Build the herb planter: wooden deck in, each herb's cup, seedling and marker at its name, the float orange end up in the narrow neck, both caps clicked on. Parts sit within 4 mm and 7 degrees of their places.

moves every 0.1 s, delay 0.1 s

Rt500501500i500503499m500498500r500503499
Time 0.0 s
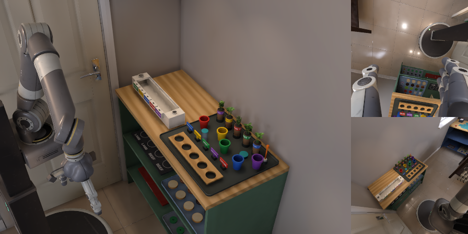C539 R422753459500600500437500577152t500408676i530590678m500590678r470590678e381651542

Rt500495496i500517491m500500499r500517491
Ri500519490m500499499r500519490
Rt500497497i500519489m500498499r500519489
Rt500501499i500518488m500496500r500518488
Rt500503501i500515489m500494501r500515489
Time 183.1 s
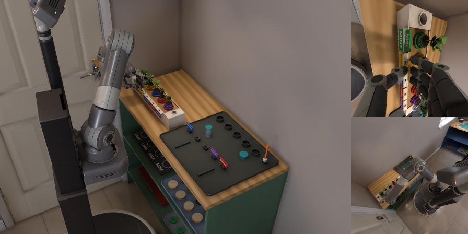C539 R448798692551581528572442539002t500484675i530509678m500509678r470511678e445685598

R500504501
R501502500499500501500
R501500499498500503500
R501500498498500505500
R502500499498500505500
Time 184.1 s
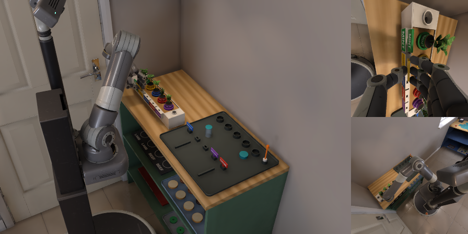C539 R449799693541589522578454542001t500484675i530509678m500509678r470510678e451687598

R505502502
R506503502
R506504502
Ri500495498m500496499
hold
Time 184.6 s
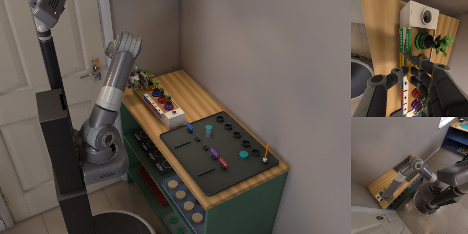C539 R451800694540589522578455543001t500485675i530510678m500510678r470511678e452688599

hold
hold
R502503501
R503506502
R503507502500500501500
R503506501
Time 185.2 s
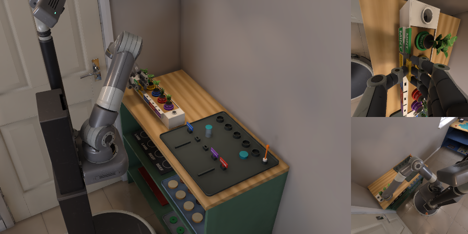C539 R452802694540589521578455543002t500485675i530509678m500510679r470511678e453689600

R502504500
hold
hold
hold
Rt500503499i500498499m500497499r500498499
Rt500501500i500499500m500499500r500499500
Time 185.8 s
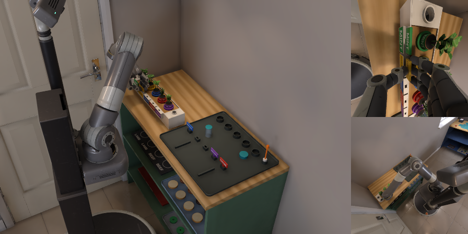C539 R452803694539590521579456543002t500485675i530509678m500510679r470512678e454689600

Rt500498500i500502500m500502500r500502500
Rt500497500i500503500m500503500r500503500
Rt500496500i500504500m500504500r500504500
Rt500494500i500508499m500508499r500506499
Rm500506499
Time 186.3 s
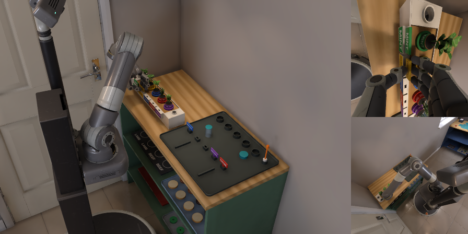C539 R452803694539589522579455542009t500482675i530513679m500514679r470515679e454689600

Rt500498501r500503500
Ri500502500
hold
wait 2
R499490499t500499500i500501500m500501500r500501500
R497478498
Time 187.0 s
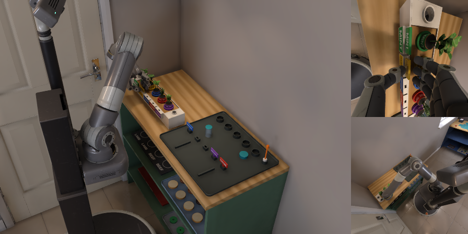C539 R452803694539589522579455543017t500479676i530519678m500519678r470519678e454689600

R493467496499500501500
R492462494499500502500e495486482
R498469488499500502500e498486478
R508481479
R515492467499500502500
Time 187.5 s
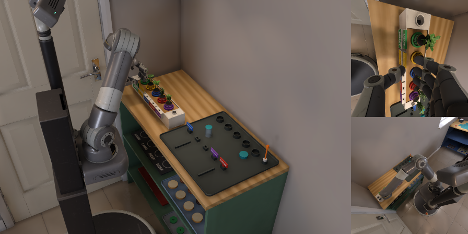C539 R450787690537591521580457543019t500478676i530520678m500520678r470520678e451681588

R519499457498500502500
R521501452498500502500
R521502450498500502500e486482457
R521502450498500502500e474482459
R522501450498500502500e459483463
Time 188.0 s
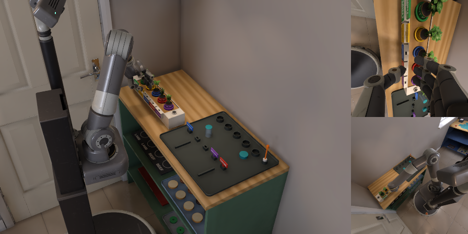C539 R461786665534592519581461545019t500478676i530520678m500520678r470520678e442670566

R521500452499500502500
R521501453499500503500
R524503455498500503500
R528504457498500503500
R534507462498500503500
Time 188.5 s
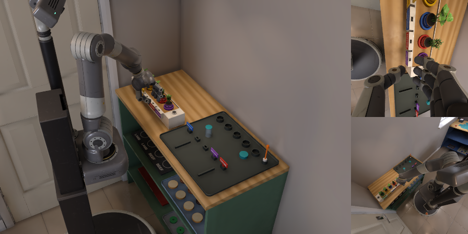C539 R472787641530594518582465546019t500478676i530520678m500520678r470520678e419666555

R540509467498500502500
R546512475498500502500
R548514483498500502500
R550515490498500502500
R551516494499500502500
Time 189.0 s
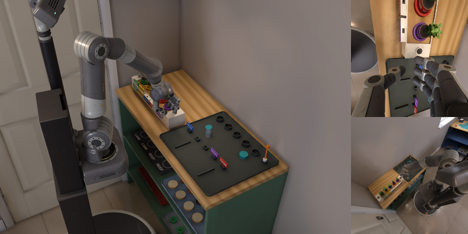C539 R497794625525596515583471547019t500478676i530520678m500520678r470520678e435667554

R548516496499500501500
R544517497499500501500
R530519499
R515521500
R504514500
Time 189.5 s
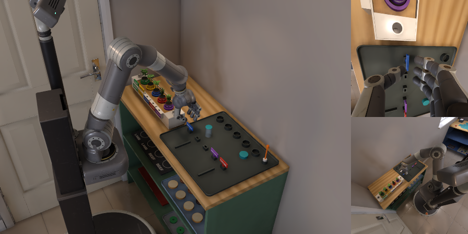C539 R519804623522597513584475548019t500478676i530520678m500520678r470520678e458674555

hold
hold
hold
hold
hold
